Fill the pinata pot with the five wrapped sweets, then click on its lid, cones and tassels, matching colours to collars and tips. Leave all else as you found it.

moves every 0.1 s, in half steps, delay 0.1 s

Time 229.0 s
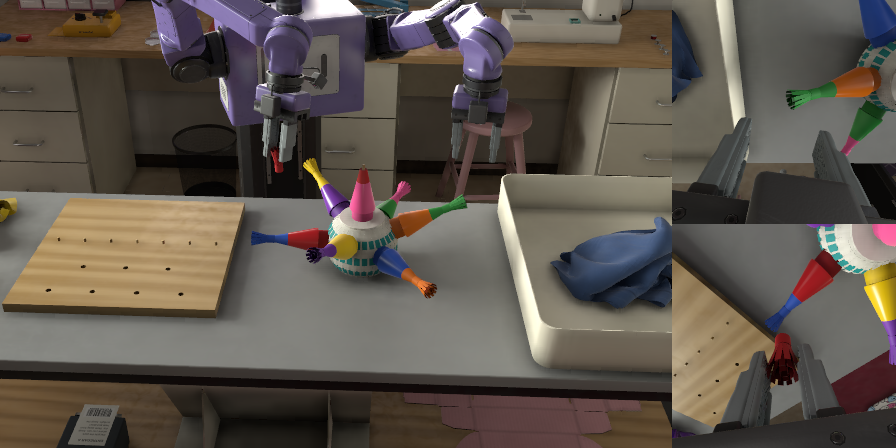C532 R479672590488598483584501446027e423606652 L566673589500600500403500523059e563635671

R633446482500468498500
R631452482500468498500
R625462483500470498500
R606486487498474498500
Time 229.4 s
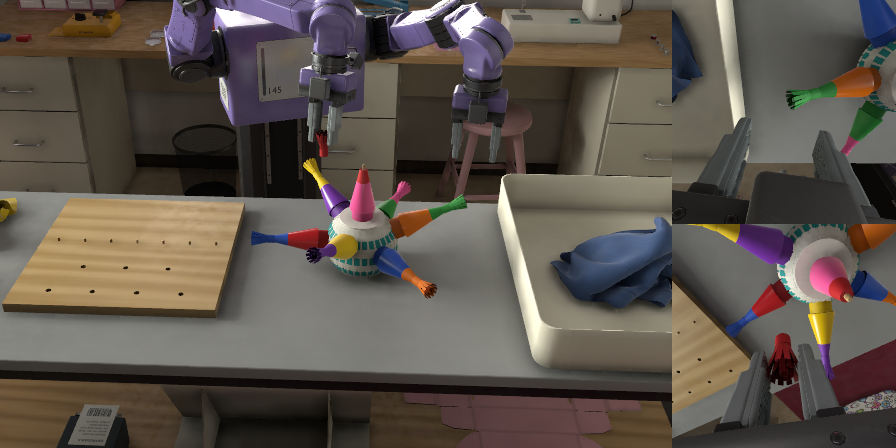C532 R501663587492598482593501463027e441614649 L566673589500600500403500523059e563635671

R584510490498478498500
R551516492
hold
hold
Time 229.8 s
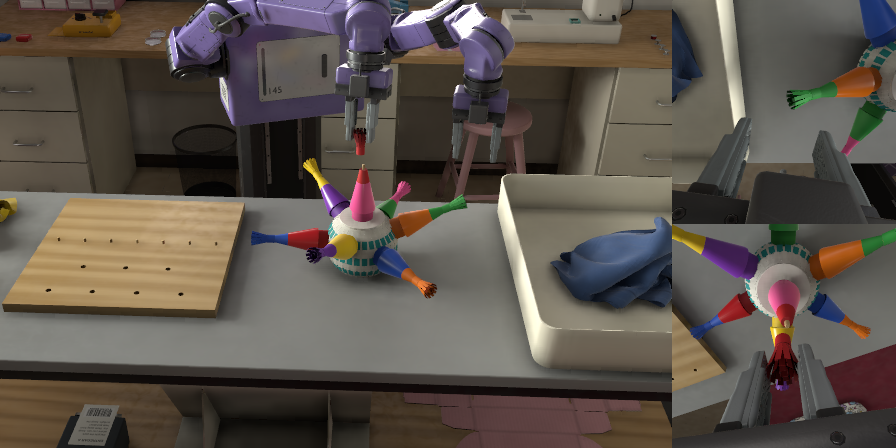C532 R514663586495598480597500474027e451622648 L567673589500600500403500523059e563635671

R500502500
hold
hold
hold
R500510502504500502500
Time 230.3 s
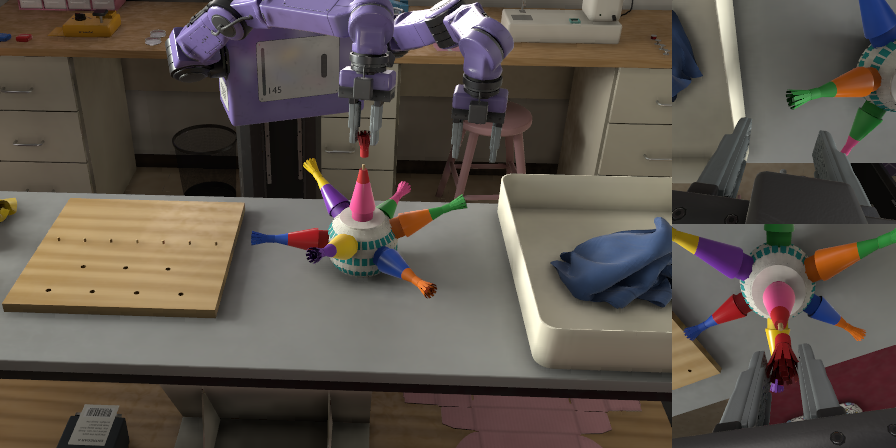C532 R514664586495598480597500474027e451622648 L566673589500600500403500523059e563635671

R500518502505500505500
R500526502505500505500
R500528502
R500526502
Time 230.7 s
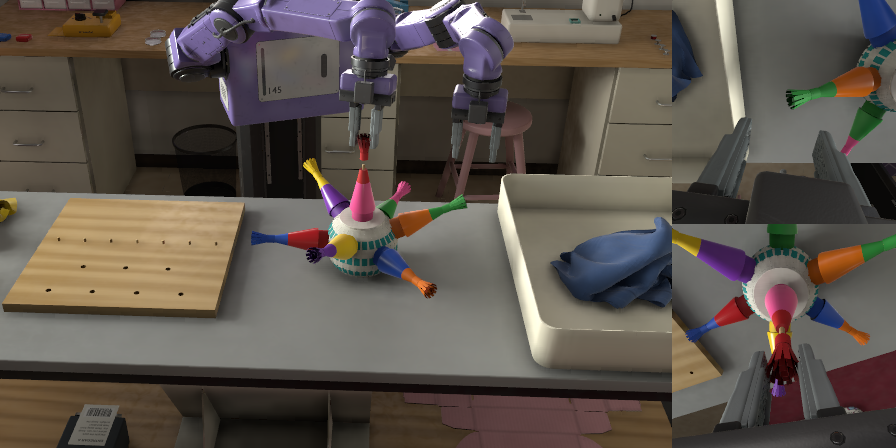C532 R514667586493598483597502474027e452624647 L566673589500600500403500523059e563635671

R500524502
R500522502
R500520500
R500516500
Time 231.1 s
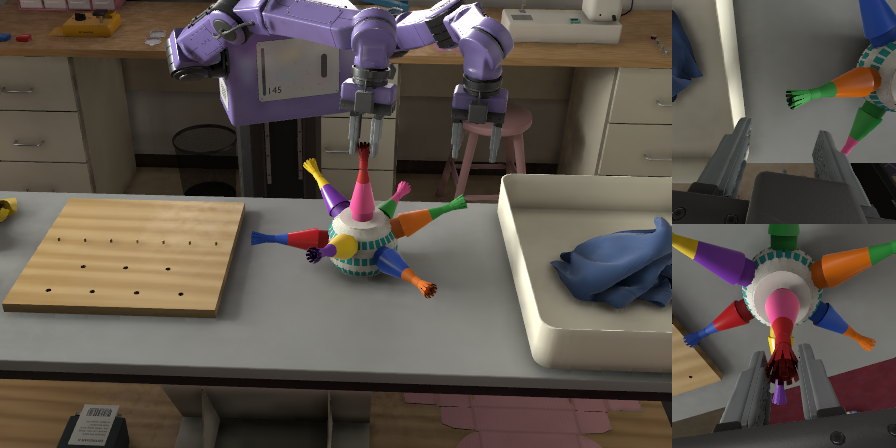C532 R514671586493598483597502474027e452623647 L566673589500600500403500523059e563635671

R500514500
hold
hold
R502510500
